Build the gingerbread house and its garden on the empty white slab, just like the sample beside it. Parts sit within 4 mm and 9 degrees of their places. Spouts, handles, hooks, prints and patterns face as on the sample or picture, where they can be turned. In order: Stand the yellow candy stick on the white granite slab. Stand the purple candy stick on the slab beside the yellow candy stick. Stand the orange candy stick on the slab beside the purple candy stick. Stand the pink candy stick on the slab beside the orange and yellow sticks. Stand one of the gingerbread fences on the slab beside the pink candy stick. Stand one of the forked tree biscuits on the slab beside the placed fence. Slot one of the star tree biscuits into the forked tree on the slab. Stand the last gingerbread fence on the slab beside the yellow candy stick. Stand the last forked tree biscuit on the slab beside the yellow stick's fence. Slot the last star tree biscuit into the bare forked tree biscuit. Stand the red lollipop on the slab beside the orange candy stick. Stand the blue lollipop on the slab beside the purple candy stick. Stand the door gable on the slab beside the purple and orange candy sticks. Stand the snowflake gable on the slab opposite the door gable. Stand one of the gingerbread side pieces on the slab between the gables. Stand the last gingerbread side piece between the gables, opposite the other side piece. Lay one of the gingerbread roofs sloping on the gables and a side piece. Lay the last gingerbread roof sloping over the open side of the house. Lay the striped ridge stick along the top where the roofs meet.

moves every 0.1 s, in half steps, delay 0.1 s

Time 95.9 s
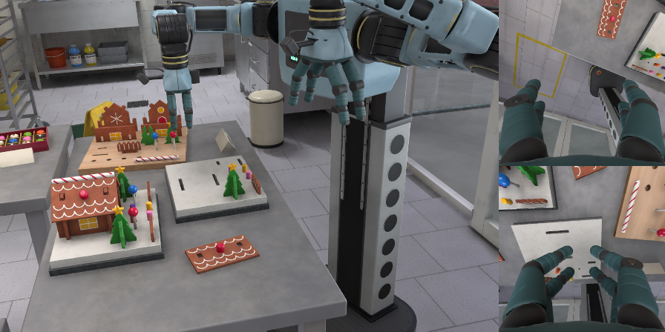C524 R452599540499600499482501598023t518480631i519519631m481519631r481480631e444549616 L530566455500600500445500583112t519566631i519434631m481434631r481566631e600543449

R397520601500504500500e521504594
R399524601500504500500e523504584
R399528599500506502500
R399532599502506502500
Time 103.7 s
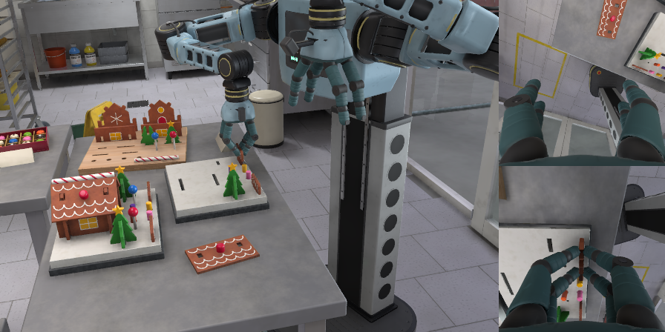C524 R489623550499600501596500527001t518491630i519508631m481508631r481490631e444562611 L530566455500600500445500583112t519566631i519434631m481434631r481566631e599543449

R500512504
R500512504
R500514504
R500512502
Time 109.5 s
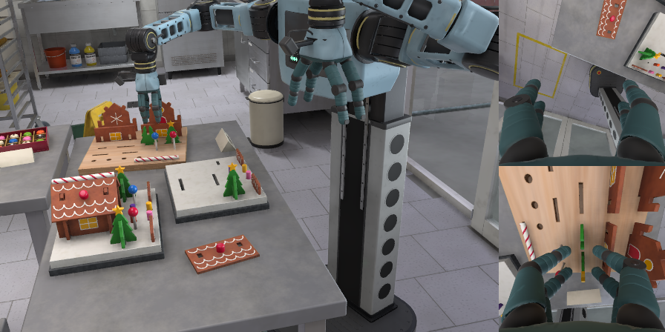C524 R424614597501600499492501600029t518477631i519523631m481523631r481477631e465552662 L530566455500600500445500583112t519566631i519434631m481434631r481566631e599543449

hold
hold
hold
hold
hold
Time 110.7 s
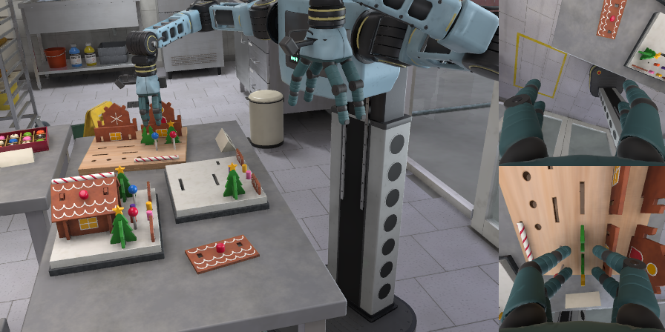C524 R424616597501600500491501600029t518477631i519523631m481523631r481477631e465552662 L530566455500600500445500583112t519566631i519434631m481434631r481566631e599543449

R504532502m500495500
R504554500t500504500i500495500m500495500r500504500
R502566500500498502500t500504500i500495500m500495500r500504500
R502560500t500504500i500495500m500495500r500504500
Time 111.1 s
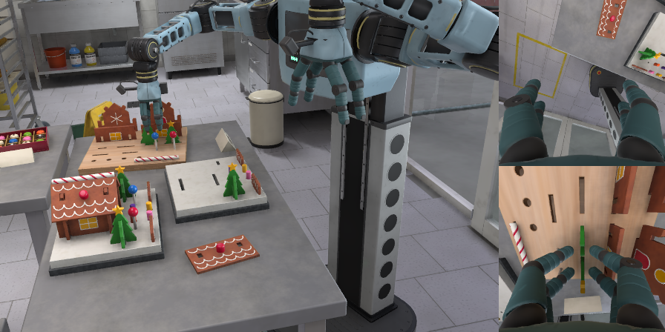C524 R425622597501600500491500600020t518482631i519518631m481517631r481481631e464553661 L530566455500600500445500583112t519566631i519434631m481434631r481566631e599543449

R502544502t500504500i500495500m500495500r500504500
R502522502500500502500t500504500i500495500m500495500r500504500
Rt500504500i500495500m500495500r500504500
Rt500504500i500495500m500495500r500504500
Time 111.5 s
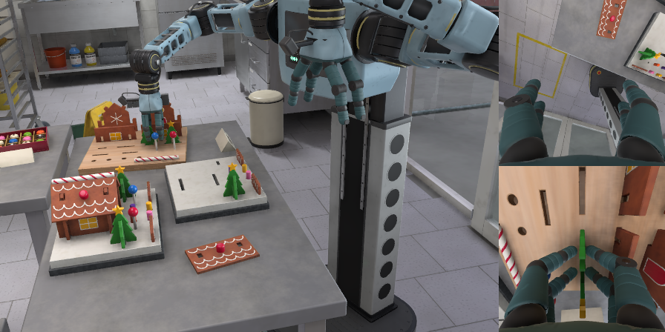C524 R425629597500600500490500599009t518487631i519512631m481512631r481486631e464554661 L530566455500600500445500583112t519566631i519434631m481434631r481566631e599543449

R502500500t500504500i500495500m500495500r500504500
Rt500504500i500497500m500495500r500504500
Rt500499500i500500499r500504500
Ri500500499r500504500
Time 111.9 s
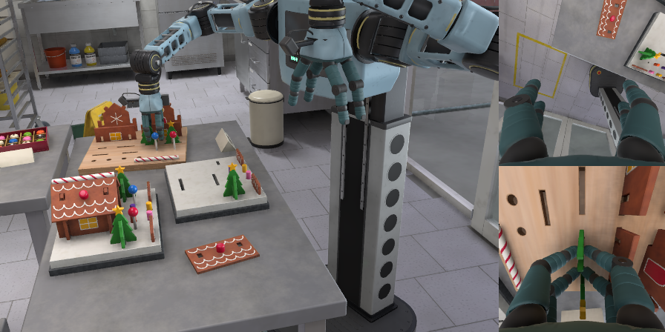C524 R425629597500600500490500600004t518490631i519510632m481506631r481490631e463554661 L530566455500600500445500583112t519566631i519434631m481434631r481566631e599543449

R502498500r500504500
R502494500r500505500
R502486500t500505498i500492497m500492496r500506497
R502474502t500510496i500485493m500484492r500513493
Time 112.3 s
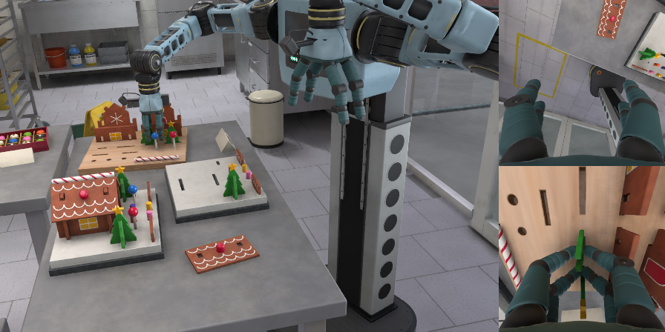C524 R425629597500600500490500600006t518488631i519510631m481506632r481493632e463554660 L530566455500600500445500583112t519566631i519434631m481434631r481566631e599543449

R502464502500502500500t500513494i500481490m500479488r500518489
R502452500500508500500t500512495i500482491
R506444496500518500500
R514432488500530500500r500517491
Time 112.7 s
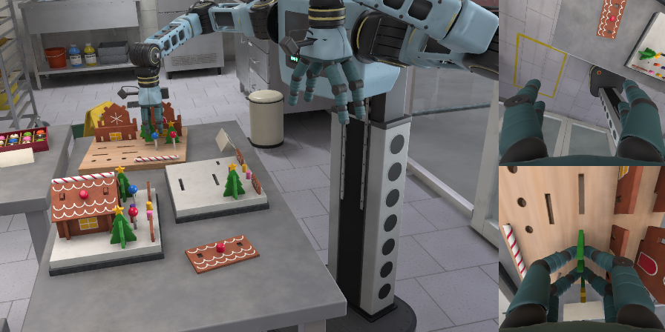C524 R425623597500600500492500600001t518491630i519508630m481504631r481494630e464554661 L530566455500600500445500583112t519566631i519434631m481434631r481566631e599543449

R524422478500540500500
R538422464500546500500
R552430452500548498500
R561446439500548498500e474490474 Le498502500
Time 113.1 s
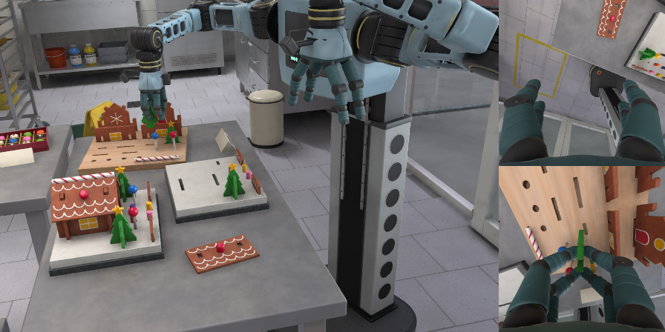C524 R429611593499600500514500599001t518491630i519508630m481504631r481494630e464552661 L530566455500600500445500583112t519566631i519434631m481434631r481566631e599543449

R567460433500548498500
R571472429500550500500
R573484429500550500500
R573492427500550498500
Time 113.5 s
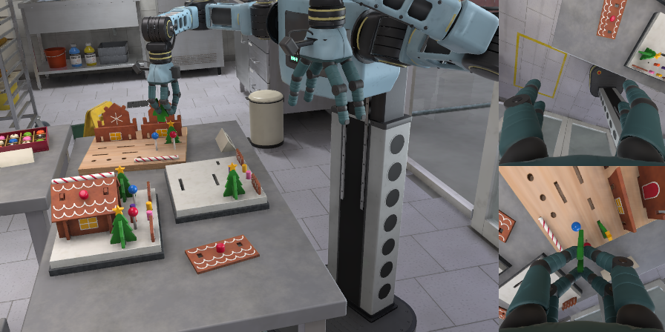C524 R439604582499600500540500592001t518491630i519508630m481504631r481494630e460551657 L530566455500600500445500583112t519566631i519434631m481434631r481566631e599543449

R573500427500548498500
R573506427500548498500
R575512427500550500500e457500426
R575516427498550500500
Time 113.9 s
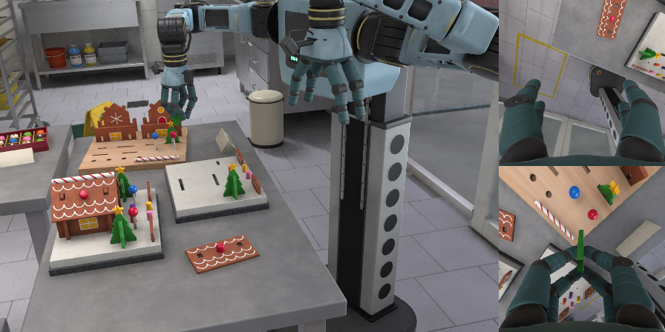C524 R451604570500600501563500577001t518491630i519508630m481504631r481494630e453551648 L530566455500600500445500583112t519566631i519434631m481434631r481566631e599543449

R573520429498550500500
R571526431498548500500
R571530431498548498500
R569536431498550498500
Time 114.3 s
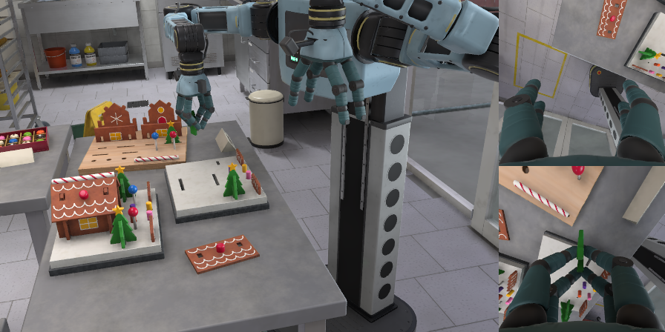C524 R463608558499600501582500557001t518491630i519508630m481504631r481494630e447552634 L530566455500600500445500583112t519566631i519434631m481434631r481566631e599543449

R567540435498548498500
R557544445500544500500
R546546458500538500500
R530542474498528500500
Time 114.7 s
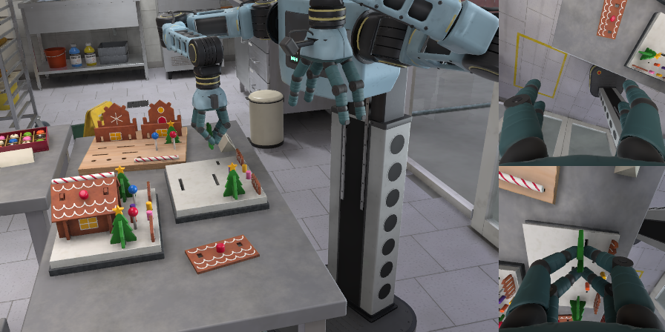C524 R473615548500600501594500534001t518491630i519508630m481504631r481494630e444556620 L530566455500600500445500583112t519566631i519434631m481434631r481566631e599543449

R516536488
R506526498498508500500
R502516502
R500508502
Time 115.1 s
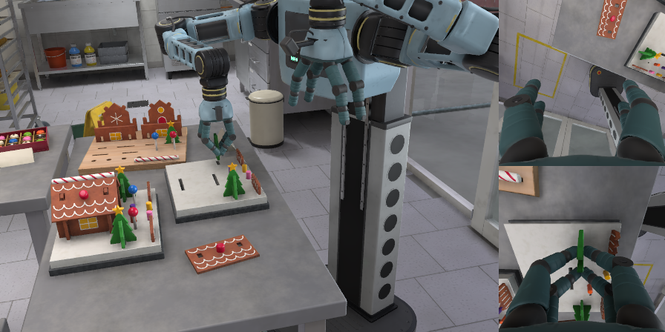C524 R476620545500600500597500525001t518491630i519508630m481504631r481494630e444559614 L530566455500600500445500583112t519566631i519434631m481434631r481566631e599543449

hold
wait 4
R500500504
hold
hold
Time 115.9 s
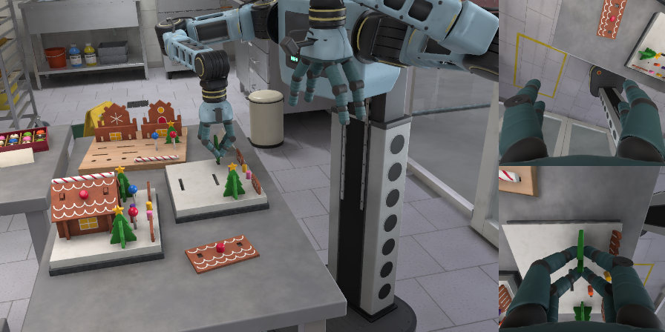C524 R475621545500600500597500524001t518491630i519508630m481504631r481494630e444560614 L530566455500600500445500583112t519566631i519434631m481434631r481566631e599543449

hold
hold
R500502504500500502500
R502504504498498504500
R502508504
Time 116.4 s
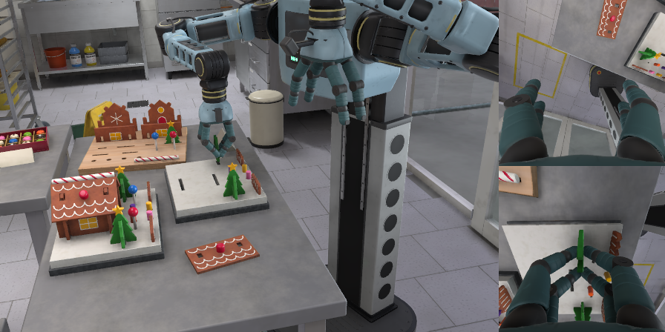C524 R475621545500600500597500524001t518491630i519508630m481504631r481494630e444560615 L530566455500600500445500583112t519566631i519434631m481434631r481566631e599543449

R502510504
R500512504e500496498
R500512502e500498498
R500512502
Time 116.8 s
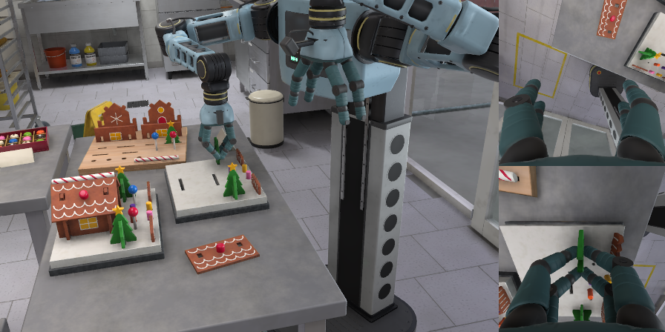C524 R475623546498600500597502525001t518491630i519508630m481504631r481494630e444560615 L530566455500600500445500583112t519566631i519434631m481434631r481566631e599543449

R502512502
R502512502
R500512502
R500512502
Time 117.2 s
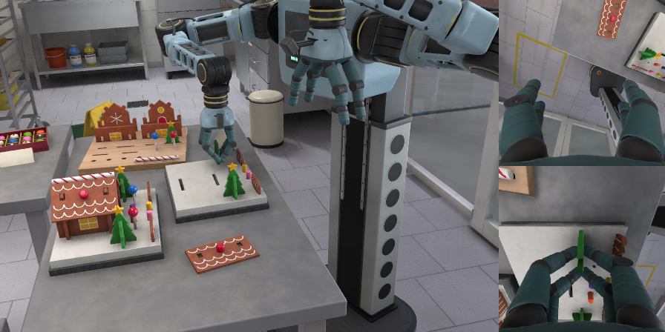C524 R476625546498600500597502525001t518491630i519508630m481504631r481494630e444561615 L530566455500600500445500583112t519566631i519434631m481434631r481566631e599543449

R500510502
hold
R502504502
hold
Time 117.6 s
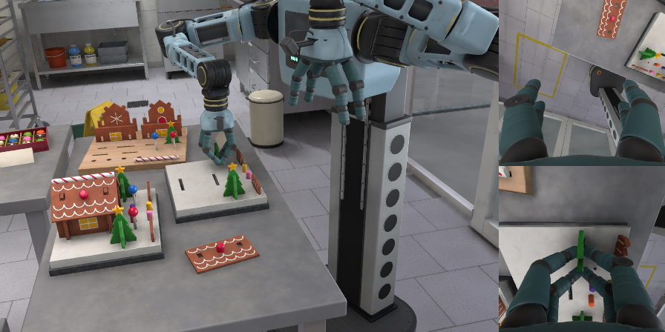C524 R475627546498600500597502525001t518491630i519508630m481504631r481494630e444561615 L530566455500600500445500583112t519566631i519434631m481434631r481566631e599543449

hold
hold
Rt500508497i500486493m500485492r500513493
Rt500503499i500495498m500495498r500504498
Rt500499500i500501500m500501500r500499500
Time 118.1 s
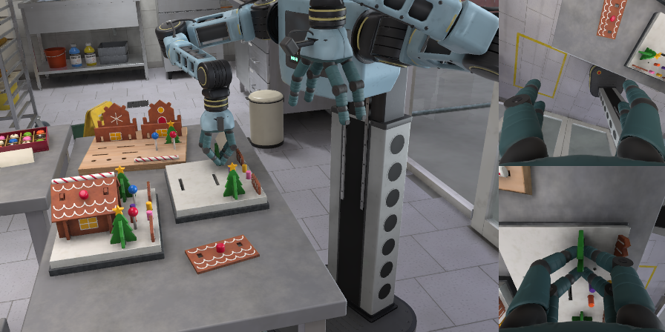C524 R476627545498600500597502525001t518491630i519508630m481504631r481493630e444562614 L530566455500600500445500583112t519566631i519434631m481434631r481566631e599543449

Rt500497500i500503500m500503500r500497500
Rt500495500i500505500m500505500r500496500
Rt500487500i500513500m500515500r500488500
Rt500490500i500511500
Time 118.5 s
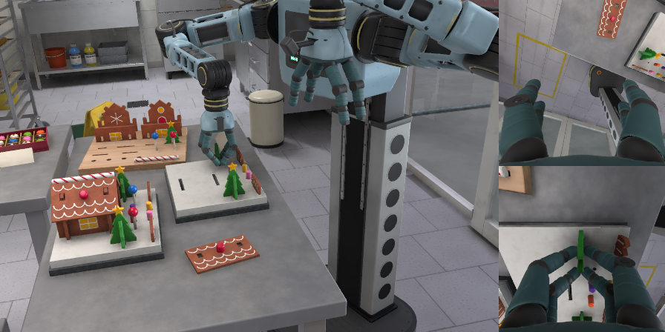C524 R476627546498600500597502525008t518487630i519511631m481507631r481490631e444562614 L530566455500600500445500583112t519566631i519434631m481434631r481566631e599543449

R500498502t500495500r500491500
Ri500503500
hold
hold
